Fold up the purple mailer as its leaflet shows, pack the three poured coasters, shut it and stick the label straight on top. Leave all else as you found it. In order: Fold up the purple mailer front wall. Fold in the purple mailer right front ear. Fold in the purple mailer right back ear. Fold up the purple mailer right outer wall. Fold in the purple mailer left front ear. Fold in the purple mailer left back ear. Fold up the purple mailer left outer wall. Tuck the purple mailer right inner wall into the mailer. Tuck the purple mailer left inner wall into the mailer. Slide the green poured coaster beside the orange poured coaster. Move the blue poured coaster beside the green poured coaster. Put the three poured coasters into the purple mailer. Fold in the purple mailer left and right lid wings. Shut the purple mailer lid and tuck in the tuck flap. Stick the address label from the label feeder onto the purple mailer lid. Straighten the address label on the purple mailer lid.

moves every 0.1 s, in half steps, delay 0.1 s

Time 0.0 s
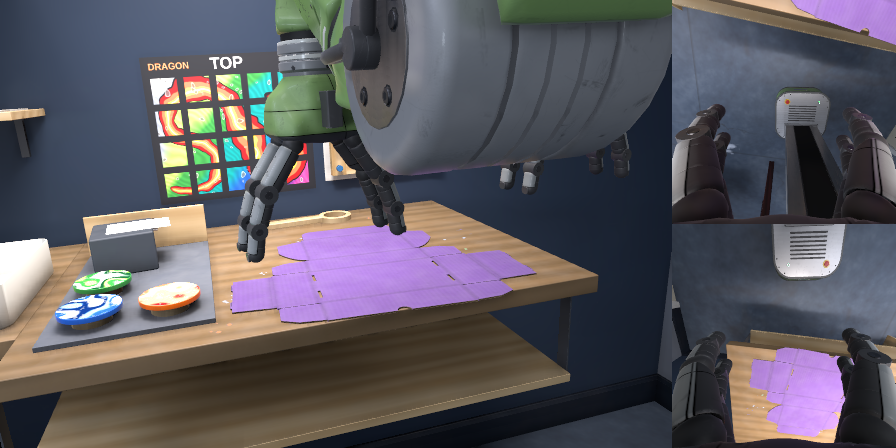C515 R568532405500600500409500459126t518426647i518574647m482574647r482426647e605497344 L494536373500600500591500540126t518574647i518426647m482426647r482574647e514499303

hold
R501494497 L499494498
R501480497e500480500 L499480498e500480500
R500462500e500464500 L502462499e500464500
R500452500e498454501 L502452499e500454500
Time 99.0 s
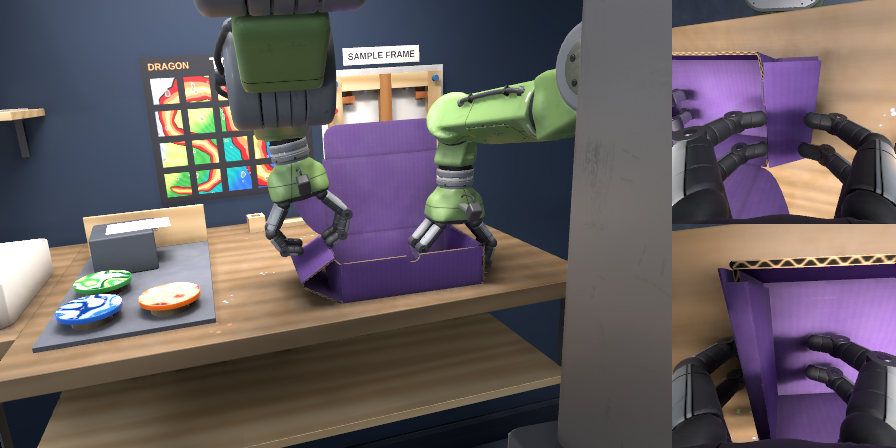C515 R545582459497600500402497481044t518470630i518530630m482531630r482470631e573501389 L487565447517599503403517482042t518529630i518471629m482468632r482528630e487498369

Lm500491501
Lm500503499
L501504502i500501501m500508498
Ri500505505 Lm500509498
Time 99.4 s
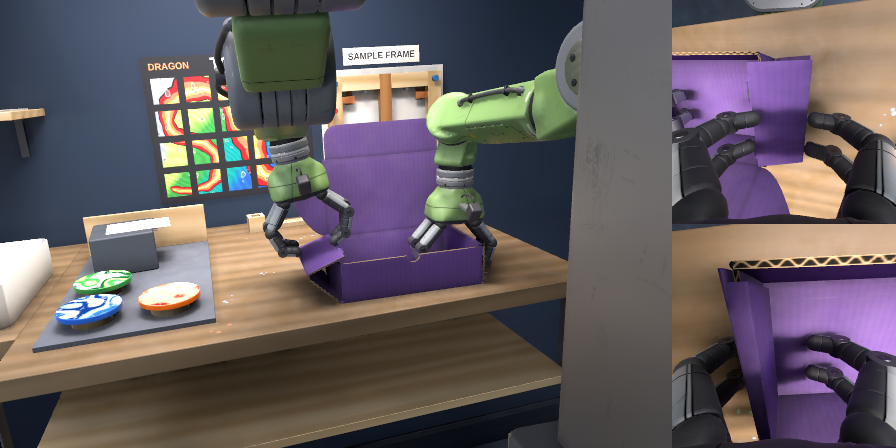C515 R545582459497600500402497481044t518470630i518530630m482531630r482470631e573501389 L487565447517599503403517482045t518530630i518469630m482464632r482530630e487498369

Lm500507498
Lm500505498
Lm500505499
L502500499
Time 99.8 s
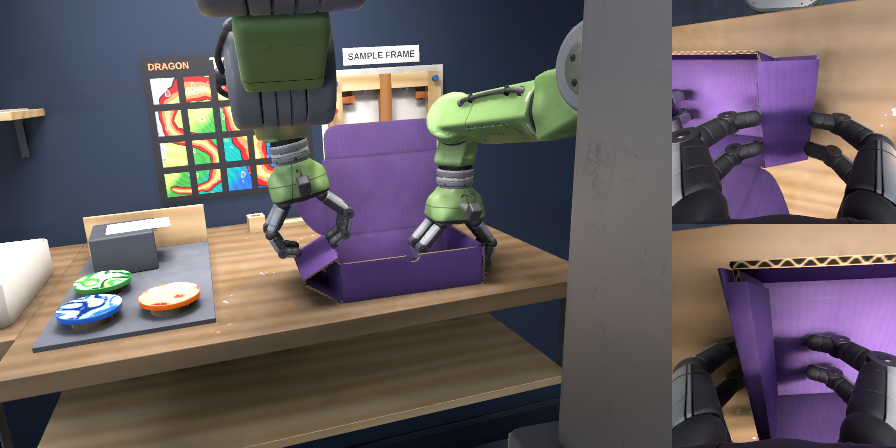C515 R545582459497600500402497481044t518470630i518530630m482531630r482470631e573501389 L487565447517599503403517482045t518530630i518470631m482470630r482530630e487498370

Ri500506505m500502503 Lm500502500
hold
hold
L491494500504498480500m500499500
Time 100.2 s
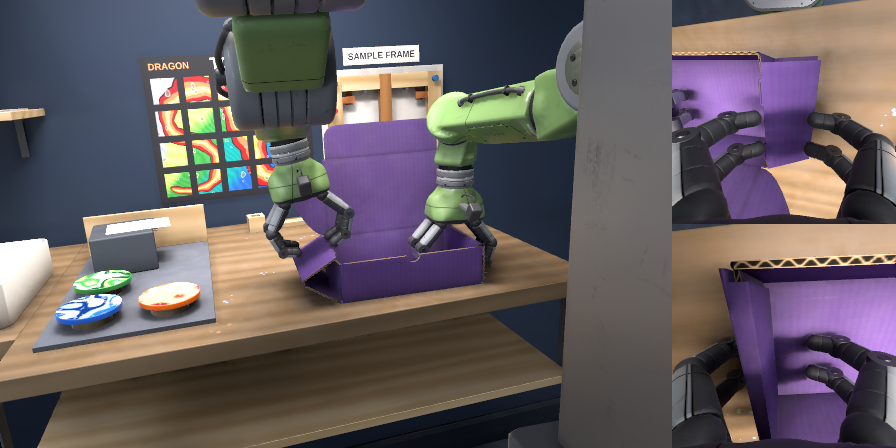C515 R545582459497600500402497481044t518470630i518530630m482531631r482470631e573501389 L487565447517599503403517482045t518530630i518470631m482472630r482530630e487499369

L481490498506496463500m500499501
Rm500501503 L477498498507496461500m500498501
Rm500501502 L481512498507498465500
Ri500506505 L483518497506500468500m500499500
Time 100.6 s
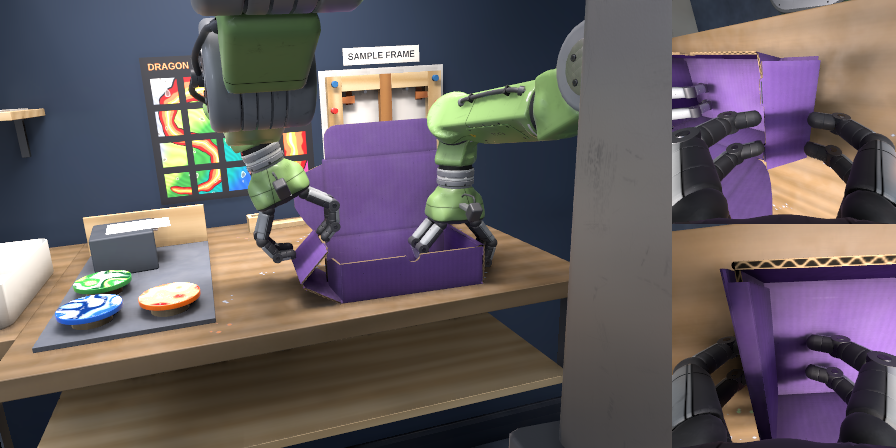C515 R545582459497600500402497481044t518470630i518530631m482531631r482470631e573501389 L484565447541591508411542481045t518530630i518470631m482470631r482530630e481499368

Rm500501502 L486520498506500468500m500499500
L490528498507500461500
Ri500507505 L495536498510500453500
L505526502508500454500
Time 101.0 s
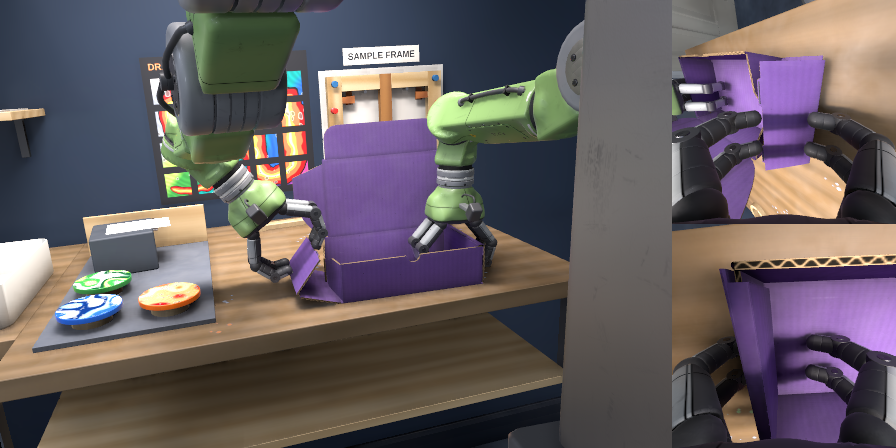C515 R545582459497600500402497481044t518470630i518530631m482531631r482470631e573501389 L483570446566574513427567485045t518530630i518470631m482468631r482530630e472498372

L521512505507500461500m500501500
Ri500508505 L535496512506498475500
Ri500508505 L543488515503498487500r500500501
Ri500509504 L546484515499500503500
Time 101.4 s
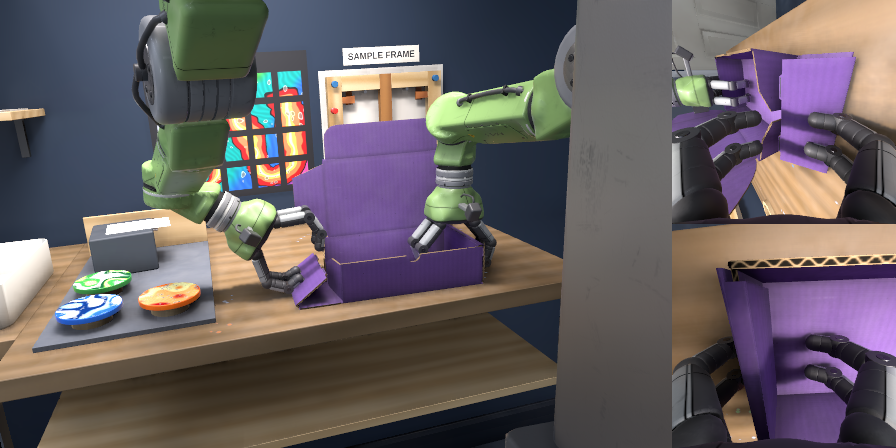C515 R545582459497600500402497481043t518470630i518529631m482530631r482470631e573501389 L487569449579559517442581488046t518532630i518470631m482469631r482531630e468496377

L546488513496500515500
Ri500510504 L537486513495500527500t500499501
L530488512494500534500
Rm500501502 L525498510503500538500
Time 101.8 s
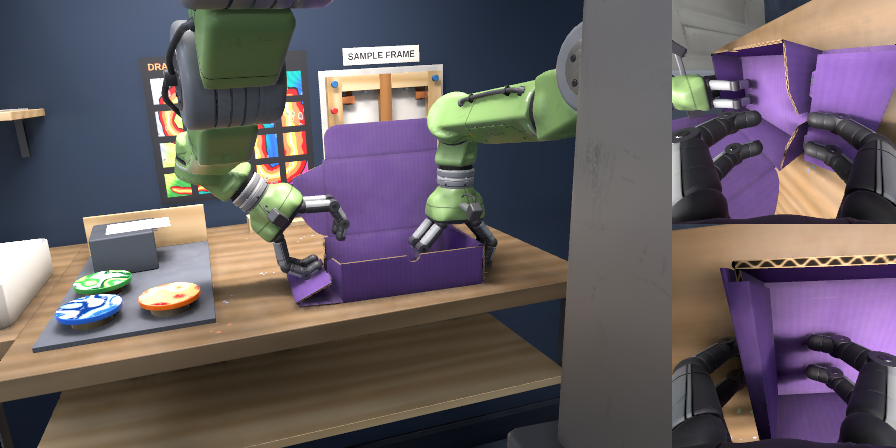C515 R545582459497600500402497481045t518470630i518531630m482531631r482470631e574501389 L495567451567573514429569485045t518530631i518470631m482469631r482531631e477498373

L522510509511498541500
L518518505510496547500
L513518503504496549500
L506512504503496534500
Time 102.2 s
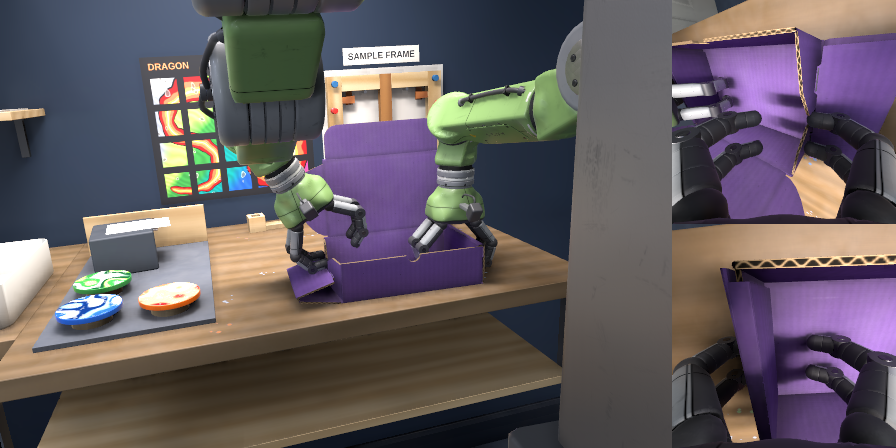C515 R545582459497600500402497481045t518470630i518531630m482531630r482470631e574501389 L498570452539590519410542487044t518530631i518470631m482469631r482531631e486502366

hold
Rm500500502 Lt500501500
hold
L500494500497502499500t500503501i500498501m500498501r500502501
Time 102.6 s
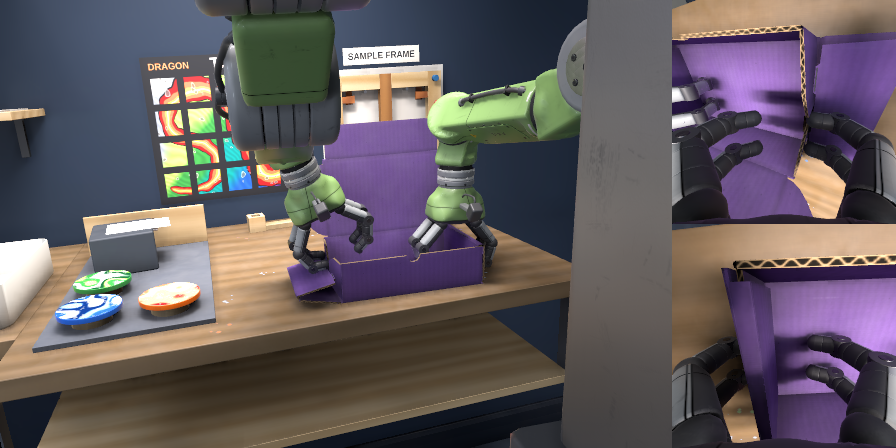C515 R545582459497600500402497481045t518470630i518531630m482531630r482470631e573501389 L498571453534592520408537486044t518529630i518470631m482469631r482531631e488503365

Ri500509505e497500499 L496460496487502497500t500508507i500492508m500492508r500508508e495490516
Rm500500502 L484430490481500494500t500516515i500487516m500487516r500513516
L456436484484500481500t501515515
Rm500499502 L430464476492502470500t501508509i500494508r500506508
